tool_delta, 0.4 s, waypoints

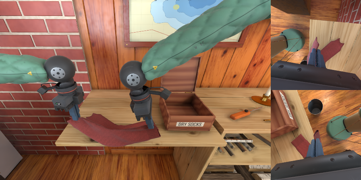R 60 328 317, 31 95 -6, -16 -1 -99, 3. L -249 332 365, 0 100 0, 15 0 99, 4. Head -2 29. Camera 435, 0 49 87, 100 0 0

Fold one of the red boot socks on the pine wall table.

R489429528502499497497 L501571530499500498502
